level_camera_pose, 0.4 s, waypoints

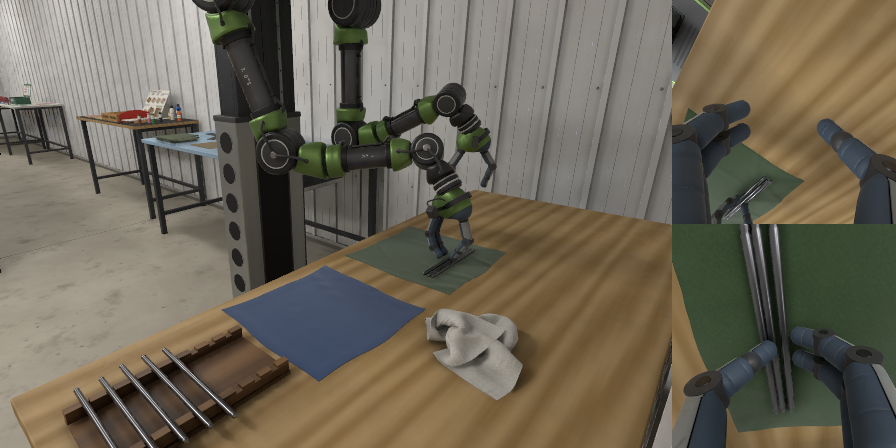R 254 395 896, 0 100 0, -73 0 69, 13, tips 0 -15 145, 12 15 146, -12 15 146. L 376 297 1167, 0 100 0, 99 0 -15, 60, tips 0 39 146, 12 -38 147, -12 -38 147. Base. Camera 1279, 0 34 94, 100 1 0
R564599474500600500427500569013t500500500i500500500m500500500 L594574542500600500599500485060t500500500i500500500m500500500 B500500500

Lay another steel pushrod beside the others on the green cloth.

R562593471500600500429500571012i500499500m500499500
